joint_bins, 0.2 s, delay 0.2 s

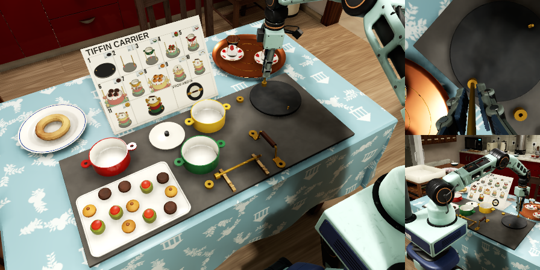R joints 19 67 17 55 -17 60 -64, 680 -129 98, 1 0 -100, -87 49 -1, 17. Torso joints 391. Base. Camera -50 495 829, 58 -28 -76, -46 -89 -2

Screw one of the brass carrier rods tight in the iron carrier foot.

135 130 144 129 113 130 47 32 128 128 128 128
